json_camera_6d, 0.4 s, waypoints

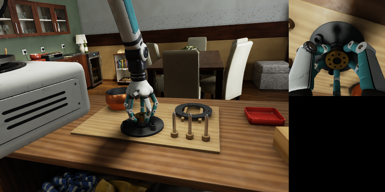R -12 78 794, 7 94 32, -52 -24 82, 62, tips 0 -40 147, 38 -12 147, 23 32 147, -23 31 147, -36 -12 147. Base. Camera 393, -7 -94 -32
{"arm": {"position": [-0.012, 0.078, 0.794], "rotation": [-0.853, 0.223, -0.471, -0.517, -0.244, 0.821], "gripper": 0.062, "thumb": [0.000, -0.040, 0.147], "index": [0.038, -0.012, 0.147], "middle": [0.023, 0.032, 0.147], "ring": [-0.023, 0.031, 0.147], "little": [-0.036, -0.012, 0.147]}, "base": [0.000, 0.000, 0.000]}

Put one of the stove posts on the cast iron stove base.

{"arm": {"position": [-0.014, 0.060, 0.787], "rotation": [-0.853, 0.223, -0.471, -0.517, -0.244, 0.820], "gripper": 0.071, "thumb": [0.000, -0.044, 0.147], "index": [0.041, -0.013, 0.147], "middle": [0.025, 0.035, 0.147], "ring": [-0.026, 0.035, 0.147], "little": [-0.042, -0.013, 0.147]}, "base": [0.000, 0.000, 0.000]}
